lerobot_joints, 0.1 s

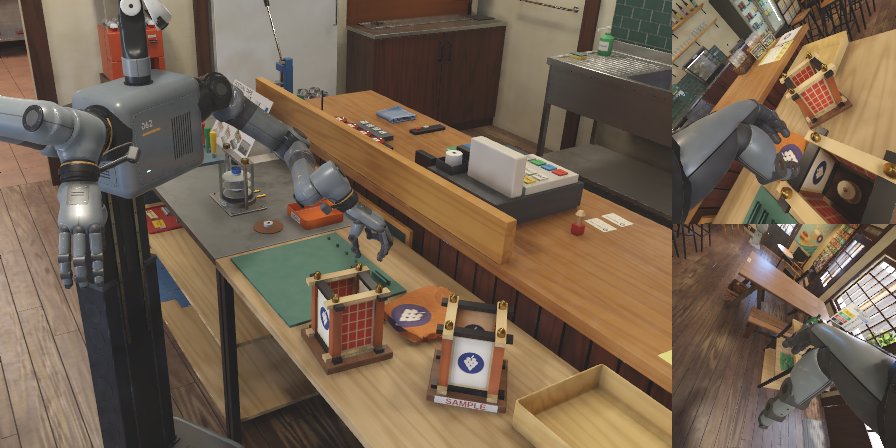R joints 74 133 -68 115 -94 71 -124, 417 -503 554, 0 -1 -100, 64 -77 0, 96, tips 17 -13 122, 29 106 123, 6 107 125, -18 107 121. L joints 26 48 -44 112 15 -83 77, 580 208 284, 2 0 -100, -92 -38 -2, 40, tips 17 -19 124, 26 -75 125, 6 -75 125, -13 -40 66. Torso joints 893. Base. Camera 1273 -1203 1149, -44 78 -45, 87 50 2
{"right_j1.pos": 73.7, "right_j2.pos": 132.8, "right_j3.pos": -68.1, "right_j4.pos": 114.6, "right_j5.pos": -93.9, "right_j6.pos": 71.0, "right_j7.pos": -123.7, "right_grip.pos": 100, "right_thumb_x.pos": 16.9, "right_thumb_y.pos": -12.7, "right_thumb_z.pos": 121.9, "right_index_x.pos": 29.1, "right_index_y.pos": 106.0, "right_index_z.pos": 123.5, "right_middle_x.pos": 5.6, "right_middle_y.pos": 107.0, "right_middle_z.pos": 124.6, "right_ring_x.pos": -18.0, "right_ring_y.pos": 106.8, "right_ring_z.pos": 121.1, "left_j1.pos": 25.8, "left_j2.pos": 47.6, "left_j3.pos": -44.4, "left_j4.pos": 112.0, "left_j5.pos": 14.8, "left_j6.pos": -83.0, "left_j7.pos": 77.0, "left_grip.pos": 41, "left_thumb_x.pos": 16.7, "left_thumb_y.pos": -18.8, "left_thumb_z.pos": 123.7, "left_index_x.pos": 26.1, "left_index_y.pos": -74.8, "left_index_z.pos": 124.8, "left_middle_x.pos": 5.6, "left_middle_y.pos": -74.8, "left_middle_z.pos": 124.9, "left_ring_x.pos": -13.1, "left_ring_y.pos": -40.1, "left_ring_z.pos": 66.4, "t1.pos": 892.5, "forward.pos": 0.0, "left.pos": 0.0, "turn_left.pos": 0.0}

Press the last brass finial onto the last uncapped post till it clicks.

{"done": true}
